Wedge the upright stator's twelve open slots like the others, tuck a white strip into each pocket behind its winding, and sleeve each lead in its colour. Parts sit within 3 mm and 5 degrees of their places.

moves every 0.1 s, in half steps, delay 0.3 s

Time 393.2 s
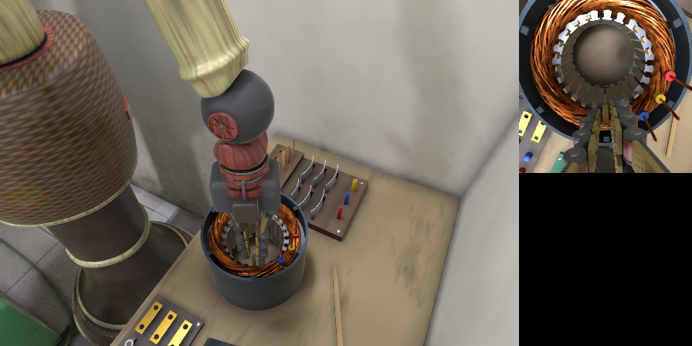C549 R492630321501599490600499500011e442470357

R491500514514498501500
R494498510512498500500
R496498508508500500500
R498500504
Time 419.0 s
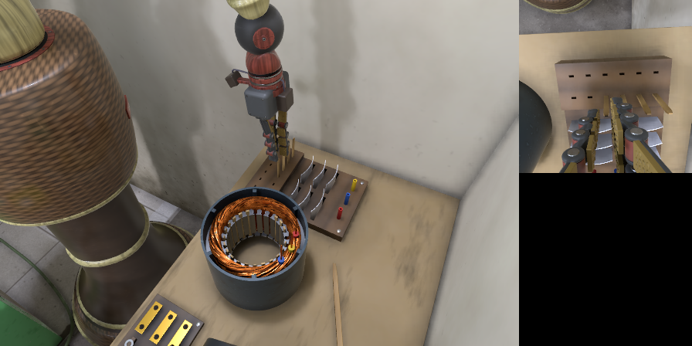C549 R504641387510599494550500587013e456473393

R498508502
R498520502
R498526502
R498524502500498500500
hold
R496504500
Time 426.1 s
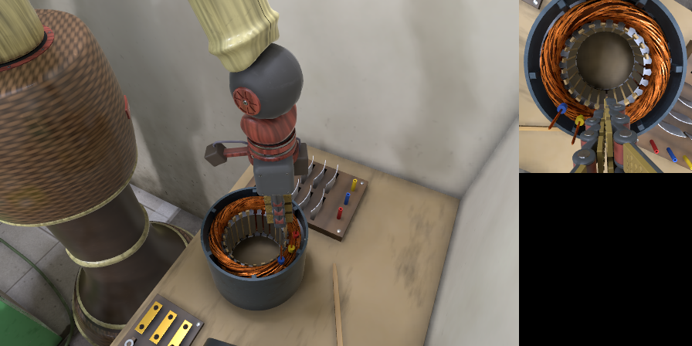C549 R503627332504600500500500600000e448469359

R496508502
R494522502
R494534500
R492544502
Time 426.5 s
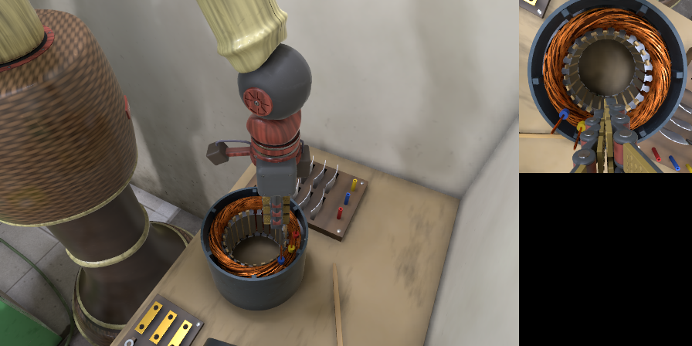C549 R502628332501600500500500600000e449470359

R492554504
R492554504
R492544502
R492530502
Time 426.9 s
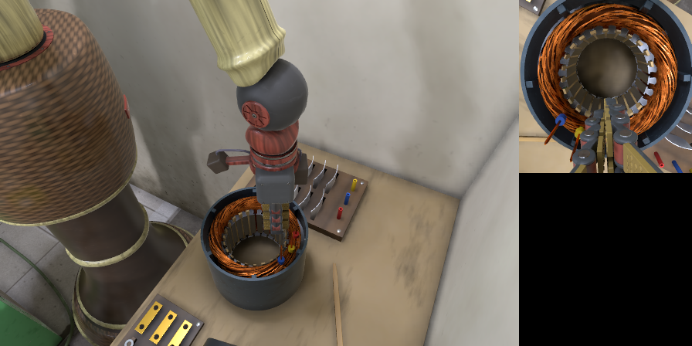C549 R502635333501600500500500600000e451474358

R492520502
hold
hold
R496506500
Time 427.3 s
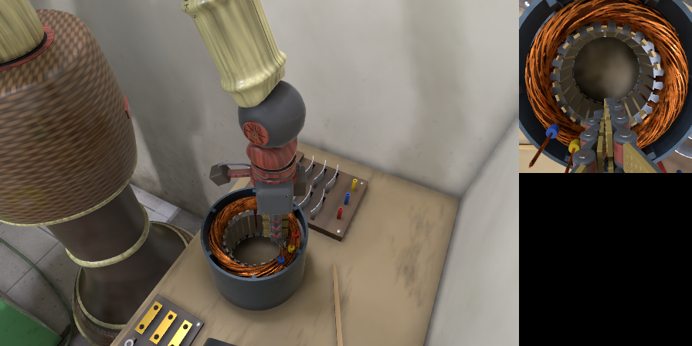C549 R502639333502600500500500600000e453478357

R498492498
R498458500
R500424510500504500500
R500422550500512498500
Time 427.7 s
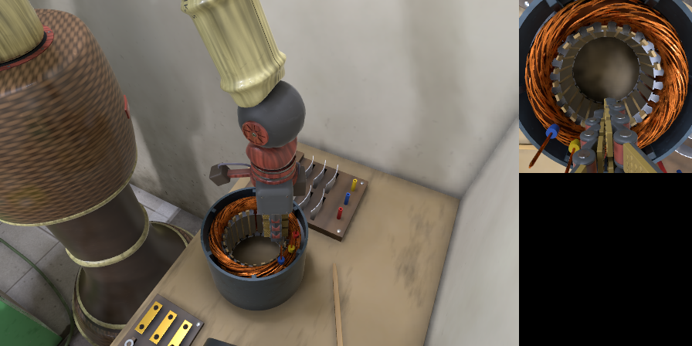C549 R502638332501600500500500600000e453478357

R500450594500522498513
R505486622498528496500
R509508626498532494500
R507520626500532494500
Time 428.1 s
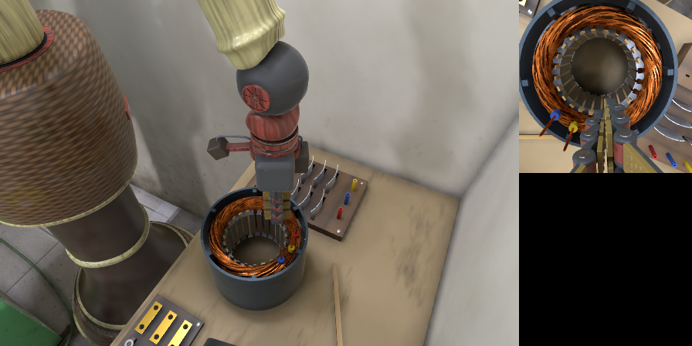C549 R503626344502600499510500600000e449467365

R507520624500532494500
R505518624500532494500
R505520624500530494500
R508528616500528494500
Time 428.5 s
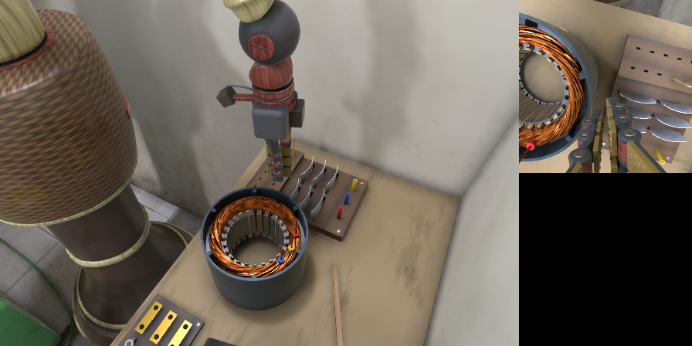C549 R505629369506600497531501595013e451466380

R506540602498524494500
R504544562500516496500
R499542526
R498526500
